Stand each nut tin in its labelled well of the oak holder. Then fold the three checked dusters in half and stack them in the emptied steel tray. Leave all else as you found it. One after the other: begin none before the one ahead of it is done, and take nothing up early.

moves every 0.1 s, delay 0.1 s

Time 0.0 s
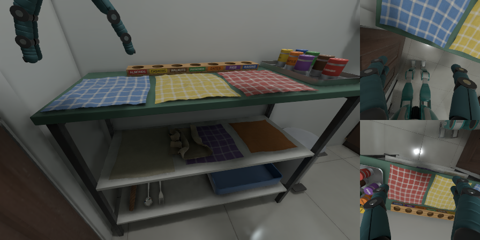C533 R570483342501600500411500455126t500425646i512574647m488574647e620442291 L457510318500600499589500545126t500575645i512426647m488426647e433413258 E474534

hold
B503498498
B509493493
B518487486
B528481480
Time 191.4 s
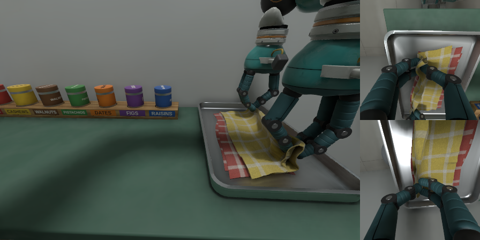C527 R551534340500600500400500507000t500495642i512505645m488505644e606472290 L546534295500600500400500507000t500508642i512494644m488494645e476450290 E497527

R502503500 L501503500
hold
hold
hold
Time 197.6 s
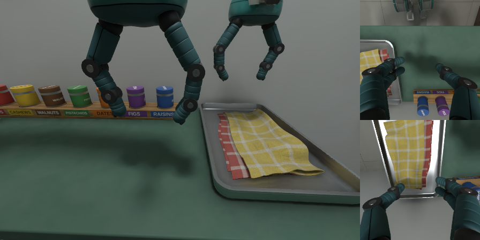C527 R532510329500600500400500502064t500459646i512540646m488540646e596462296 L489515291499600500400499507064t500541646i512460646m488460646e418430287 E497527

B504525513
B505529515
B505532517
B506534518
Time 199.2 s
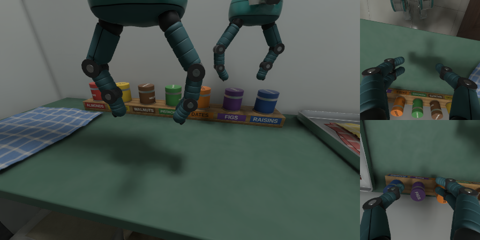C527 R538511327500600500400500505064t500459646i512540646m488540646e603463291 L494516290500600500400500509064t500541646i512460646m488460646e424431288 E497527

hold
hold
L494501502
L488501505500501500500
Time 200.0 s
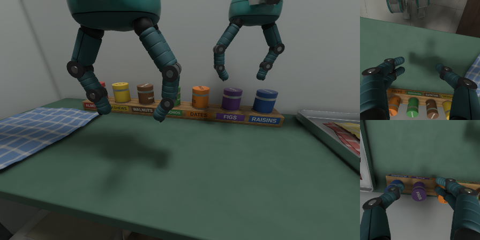C527 R538511327500600500400500505064t500459646i512540646m488540646e602463291 L482517295500600499401500512064t500541646i512460646m488460646e413433285 E497527

L468504515500502500500e473503487
L468504515e475502486
L468503515500502500500e476503486
L468503514
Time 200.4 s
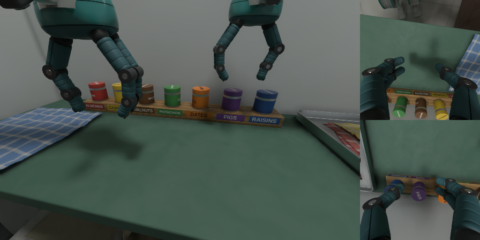C527 R534513334500600500400500505064t500459646i512540646m488540646e599465299 L467521308500600499401500514064t500541646i512460646m488460646e398438286 E497527

L468503514500502500500
L468503514
L468504514500502500500
L469504515
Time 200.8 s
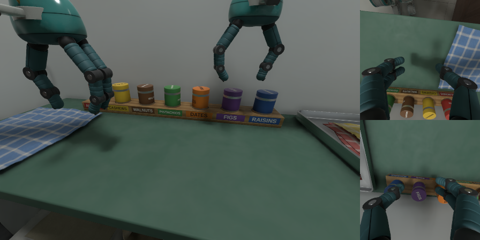C527 R534514334500600500400500505064t500459646i512540646m488540646e599465299 L453522314500600499401501516064t500541646i512460646m488460646e389441279 E497527

L469503515500502500500
L468503514e488503488
L469505514499501500500e491502490
L470507514500502500500e492503492
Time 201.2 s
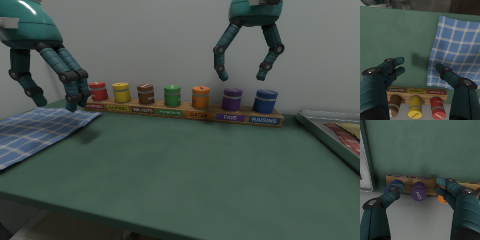C527 R534513334500600500400500505064t500459646i512540646m488540646e599465299 L439524320501600498402501519064t500541646i512460646m488460646e384442275 E497527

L471512513
L473515513
L477517512
L480517510
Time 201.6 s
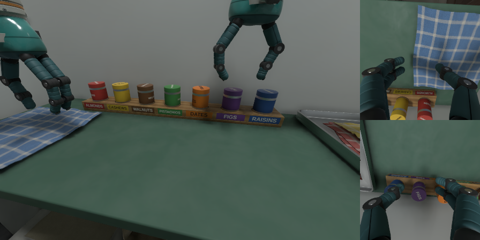C527 R538510327500600500400500505064t500459646i512540646m488540646e602463291 L430527319501600498402501521064t500541646i512460646m488460646e384443266 E497527

L485513507
L491508504
L496503502
hold
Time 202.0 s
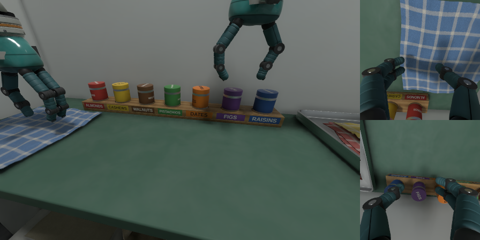C527 R538510327500600500400500505064t500459646i512540646m488540646e602463291 L424532322501600498402501521064t500541646i512460646m488460646e384445266 E497527

hold
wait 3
L501500500
hold
hold
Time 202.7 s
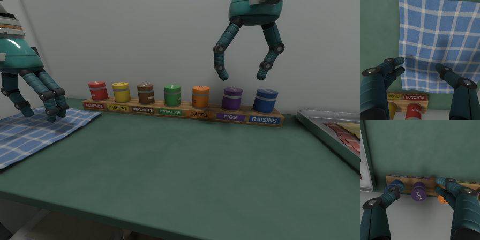C527 R538511327500600500400500505064t500459646i512540646m488540646e602463291 L424532322501600499402501521064t500541646i512460646m488460646e384445266 E497527

hold
L499504499
L496512498499500500500
L495517498
L498517500
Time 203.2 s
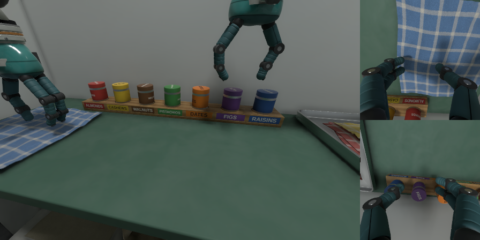C527 R538511327500600500400500505064t500459646i512540646m488540646e602463291 L423536321501600498402501521064t500541646i512460646m488460646e383447266 E497527

L500515500
L500512500
L500508500
L500506500
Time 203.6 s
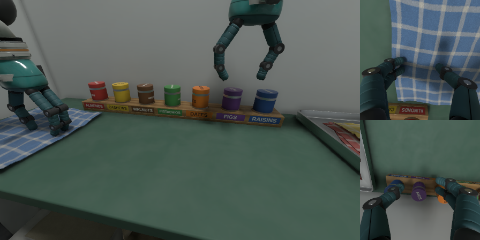C527 R538511327500600500400500505064t500459646i512540646m488540646e602463291 L423541321501600498402501521064t500541646i512460646m488460646e384450268 E497527

L500504500
hold
L499503500
L499502500
L500501500i500499501
Lm500500501
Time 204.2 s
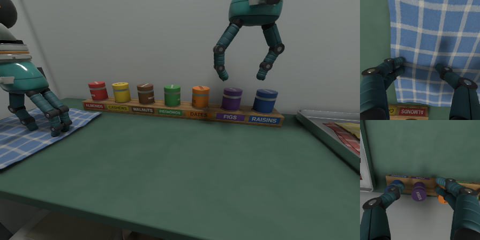C527 R538511327500600500400500505064t500459646i512540646m488540646e602463292 L423541321501600498402502521064t500541645i512461647m488460647e384450268 E497527

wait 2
L501501500
L503501500m500499500
L508501499i500498500
L513501497
L518501496m500497501
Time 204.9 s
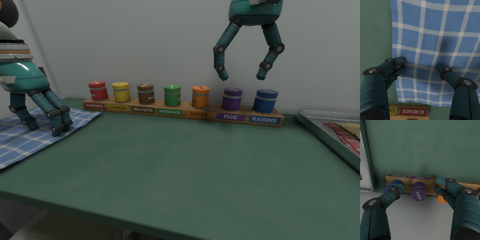C527 R538511327500600500400500505064t500459646i512540646m488540646e602463292 L425541321501600498402501520063t500541646i512461647m488462646e385450269 E497527

L521501495i500497500
L523501495i500496500m500496501
L524501495m500494501
L524501495
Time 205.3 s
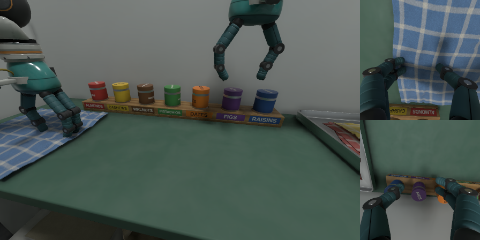C527 R538511327500600500400500505064t500459646i512540646m488540646e602463291 L434541319501600498402501520063t500541646i512460647m488463647e387450272 E497527

L524501494m500493500
L524501494i500499500m500492500
L524501495i500501500m500492500
L524501495m500493500
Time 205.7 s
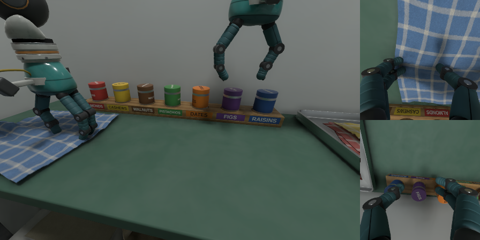C527 R538511327500600500400500505064t500459646i512540646m488540646e602463291 L443541317501600498402501520065t500541646i512459647m488461647e391451275 E497527

L524501495
L524501494m500494500
L524501494
L524501495t500499500
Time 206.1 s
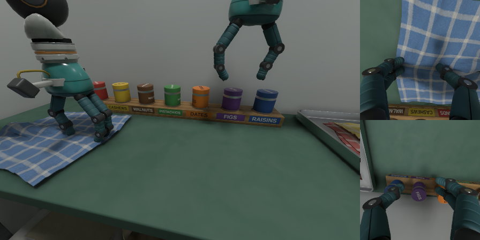C527 R538511327500600500400500505064t500459646i512540646m488540646e602463291 L453541315501600498402501520065t500542646i512460647m488459646e396451280 E497527

L524501495
L524501495m500495501
L524501494m500496501
L524501494
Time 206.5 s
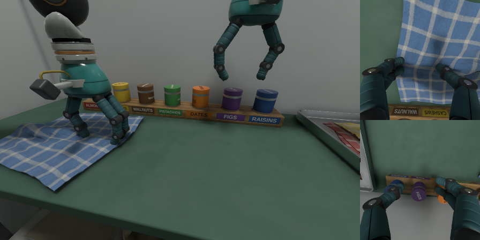C527 R538511327500600500400500505064t500459646i512540646m488540646e602463291 L463541313501600498402501520065t500541646i512460647m488459646e402452284 E497527

L524501495
L524501495i500498500
L524501495
L524501495i500499500
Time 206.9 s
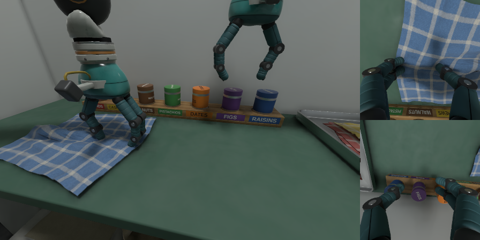C527 R538511327500600500400500505064t500459646i512540646m488540646e602463291 L472541311501600498402501520064t500541646i512460647m488460647e408453288 E497527

L524501495
L523501494i500501500
L523501494
L522501495m500494500
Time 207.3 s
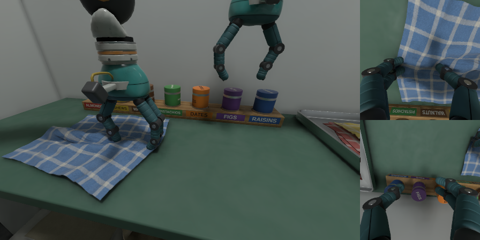C527 R538511327500600500400500505064t500459646i512540646m488540646e602463291 L482541309501600498402501520064t500541646i512460646m488461647e416455291 E497527

L520501496
L516500497
L511501497m500494500
L506501498
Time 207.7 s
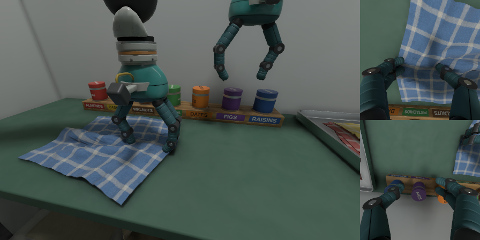C527 R538511327500600500400500505064t500459646i512540646m488540646e602463291 L489541307501600498402501520065t500541646i512460646m488458647e421455293 E497527

hold
Li500499500
Lm500498500
Lm500499501
R497500501 L501498500m500500501
R492501501 L501495500m500501501
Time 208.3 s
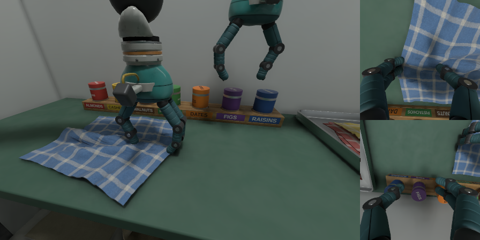C527 R538511327500600500400500505064t500459646i512540646m488540646e602463292 L490541307501600498402501520066t500541646i512460646m488457647e421455293 E497527

R485501502 L500489500m500502500
R477502503 L500483500m500503499
R471502504 L499481499m500503499
R468502504 L497481498
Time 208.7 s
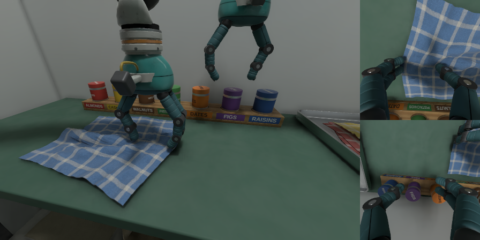C527 R528511328500600500400500505064t500459646i512540646m488540646e594463296 L490535307501600498402501521064t500541646i512460646m488459647e420452292 E497527

R467503504 L494483496
R468504503 L491487494500502500500
R468505502 L488491491500503500500
R468505502501501501500 L485495488500503500500e487493493
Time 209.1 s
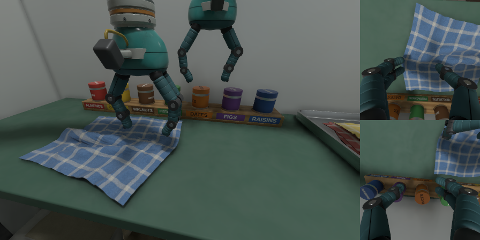C527 R516513330500600500400500505064t500459646i512540646m488540646e581464300 L487529305501600498403501522064t500541646i512460646m488460646e416448290 E497527

R467505502 L483497487500503500500e483492491
R468505501 L482498486499503500500
R468505501 L482498486499503500500
R468506501 L482498486500503500500
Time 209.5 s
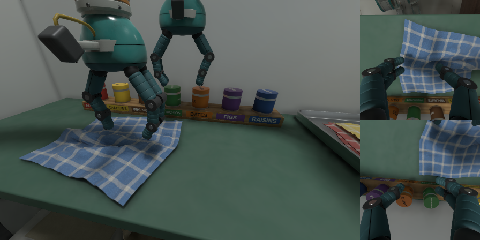C527 R502515330500600500400500506064t500459646i512540646m488540646e568465302 L480528299501600498404502527064t500541646i512460646m488460646e408446286 E497527

R468505502500501501500 L482497487500503500500
R468506502 L482498486500503500500
R469508502 L482498486500502500500
R471511501 L482498487500502500500
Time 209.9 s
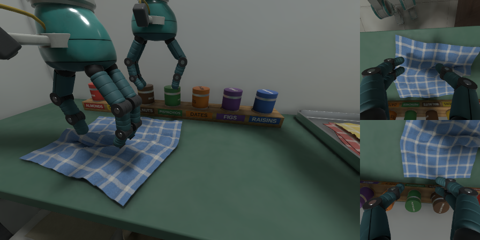C527 R482521339499600500400499506064t500459646i512540646m488540646e551469309 L467529299501600498405502531064t500541646i512460646m488460646e397448288 E497527

R475514501 L483498489499503500500
R479517502 L483500492
R485516503 L486501495500501500500
R490512502 L490501498
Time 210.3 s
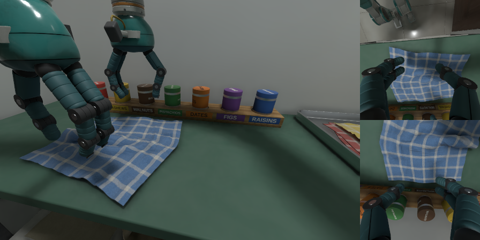C527 R474527339499600500400499506064t500459646i512540646m488540646e541471307 L461529296501600498406502534064t500541646i512460646m488460646e390447282 E497527

R494506501 L494501500
hold
hold
hold
